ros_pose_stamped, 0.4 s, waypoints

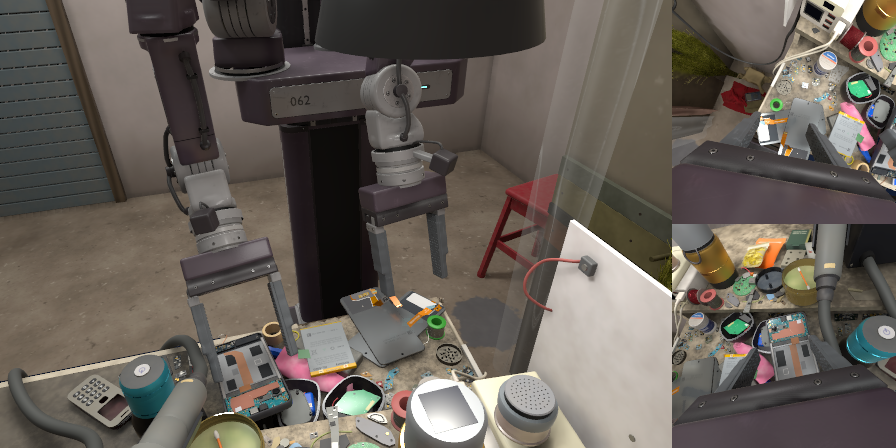R 507 -252 64, 65 12 -75, 18 -98 0, 84. L 442 -13 90, 29 6 -95, 18 -98 -1, 78. Camera 909 -226 504, -83 18 -53, 24 97 -4
right_pose: {position: {x: 0.5074, y: -0.2523, z: 0.0637}, orientation: {x: -0.933, y: -0.083, z: -0.349, w: 0.032}}
right_gripper: {position: 0.0843}
left_pose: {position: {x: 0.4424, y: -0.0131, z: 0.0897}, orientation: {x: -0.984, y: -0.091, z: -0.151, w: 0.018}}
left_gripper: {position: 0.0780}

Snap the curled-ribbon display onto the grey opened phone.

right_pose: {position: {x: 0.5025, y: -0.2637, z: 0.0577}, orientation: {x: -0.933, y: -0.082, z: -0.348, w: 0.032}}
right_gripper: {position: 0.0871}
left_pose: {position: {x: 0.4103, y: 0.0665, z: 0.1297}, orientation: {x: -0.980, y: -0.154, z: -0.125, w: 0.033}}
